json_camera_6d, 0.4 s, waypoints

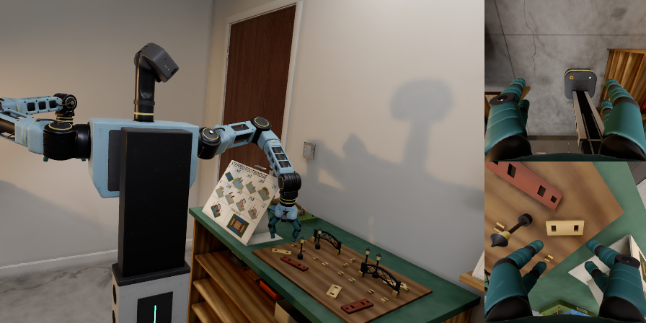R 160 281 1274, -5 94 35, -97 -13 20, 62, tips 19 -39 131, 19 39 131, -19 39 131, -19 -39 131. L -715 -17 1332, -9 98 18, 86 -1 51, 112, tips 19 66 131, 19 -66 131, -19 -66 131, -19 66 131. Base. Camera 567, 9 -98 -18
{"right": {"position": [0.160, 0.281, 1.274], "rotation": [-0.236, 0.326, -0.916, -0.970, -0.127, 0.205], "gripper": 0.062, "thumb": [0.019, -0.039, 0.131], "index": [0.019, 0.039, 0.131], "middle": [-0.019, 0.039, 0.131], "ring": [-0.019, -0.039, 0.131]}, "left": {"position": [-0.715, -0.017, 1.332], "rotation": [-0.502, -0.200, 0.841, 0.860, -0.013, 0.510], "gripper": 0.112, "thumb": [0.019, 0.066, 0.131], "index": [0.019, -0.066, 0.131], "middle": [-0.019, -0.066, 0.131], "ring": [-0.019, 0.066, 0.131]}, "base": [0.000, 0.000, 0.000]}

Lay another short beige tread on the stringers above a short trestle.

{"right": {"position": [0.157, 0.324, 1.284], "rotation": [-0.237, 0.325, -0.915, -0.970, -0.126, 0.207], "gripper": 0.062, "thumb": [0.019, -0.039, 0.131], "index": [0.019, 0.039, 0.131], "middle": [-0.019, 0.039, 0.131], "ring": [-0.019, -0.039, 0.131]}, "left": {"position": [-0.715, -0.017, 1.332], "rotation": [-0.502, -0.201, 0.841, 0.860, -0.014, 0.510], "gripper": 0.112, "thumb": [0.019, 0.066, 0.131], "index": [0.019, -0.066, 0.131], "middle": [-0.019, -0.066, 0.131], "ring": [-0.019, 0.066, 0.131]}, "base": [0.000, 0.000, 0.000]}
